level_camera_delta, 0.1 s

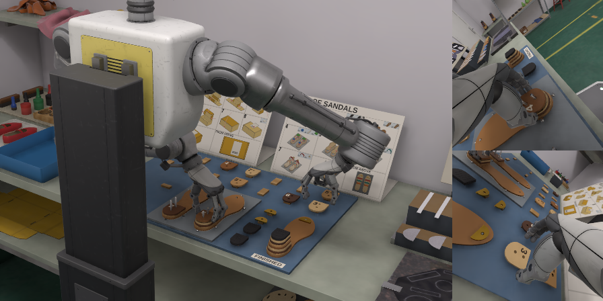R 324 939 1746, 0 100 0, -85 0 53, 73, tips 11 6 134, 26 95 136, 7 96 136, -11 43 71. L -35 936 1622, 0 100 -1, -85 1 53, 46, tips 13 -19 134, 26 -81 136, 7 -81 135, -11 -47 60. Base. Camera 989, 1 41 91, 100 -3 0

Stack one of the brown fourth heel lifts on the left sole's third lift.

R499504500500500500496t501505501i500498500m500497500r500500500 L499501500500500500486t499489498i500506499m500506499r500500500 B500500500
